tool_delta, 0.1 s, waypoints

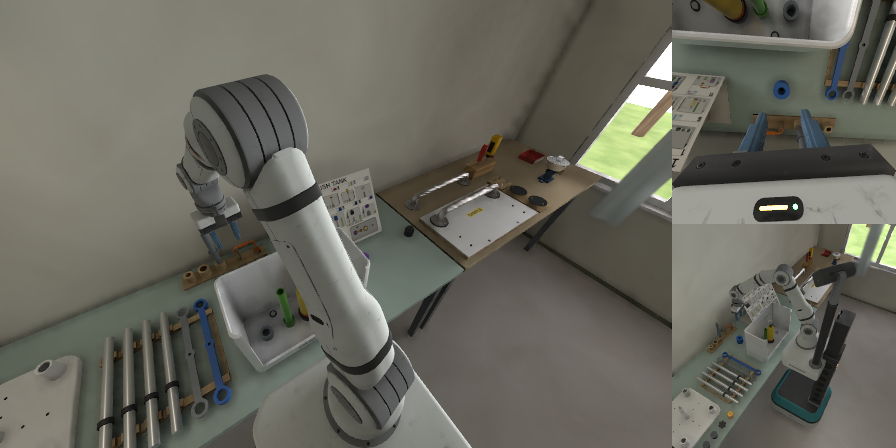R -314 540 477, 0 100 0, -76 0 -65, 44. Base. Head -32 45. Camera 848, 0 71 71, 100 0 0

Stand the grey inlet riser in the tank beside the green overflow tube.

R402522520499500499500 B500500500 E501500
